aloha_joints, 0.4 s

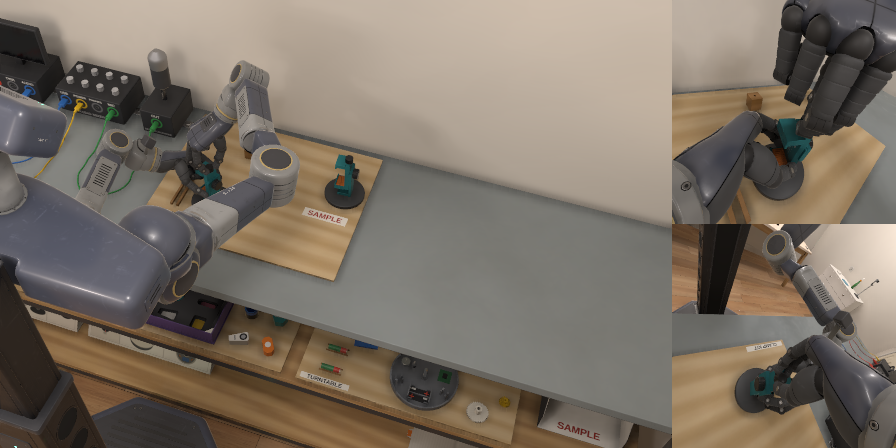R joints 13 81 -86 40 117 -96 -104, 536 -67 964, -1 0 -100, -67 74 1, 11, tips 15 34 125, 24 59 125, 6 61 125, -10 40 63, -21 40 56. L joints -44 36 60 68 29 -76 -19, 539 -58 882, -26 -75 -61, -95 32 0, 28, tips 15 -26 124, 24 -68 125, 6 -70 125, -10 -43 56, -22 -42 50. Torso joints 616. Base. Camera -529 -680 2255, 60 17 -78, 31 -95 3
[-0.763, 0.631, 1.047, 1.193, 0.513, -1.331, -0.326, 0.29, 0.015, -0.026, 0.124, 0.024, -0.068, 0.125, 0.006, -0.070, 0.125, -0.010, -0.043, 0.056, -0.022, -0.042, 0.050, 0.224, 1.418, -1.495, 0.701, 2.041, -1.674, -1.820, 0.11, 0.015, 0.034, 0.125, 0.024, 0.059, 0.125, 0.006, 0.061, 0.125, -0.010, 0.040, 0.063, -0.021, 0.040, 0.056, 0.616, 0.000, 0.000, 0.000]

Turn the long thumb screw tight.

[-0.761, 0.631, 1.047, 1.190, 0.511, -1.330, -0.329, 0.13, 0.015, -0.046, 0.118, 0.023, -0.057, 0.122, 0.006, -0.060, 0.121, -0.010, -0.044, 0.055, -0.021, -0.041, 0.051, 0.438, 1.378, -1.488, 1.026, 1.985, -1.357, -1.326, 0.00, 0.016, 0.046, 0.121, 0.023, 0.054, 0.124, 0.006, 0.056, 0.123, -0.010, 0.040, 0.059, -0.021, 0.040, 0.054, 0.615, 0.000, 0.000, 0.000]
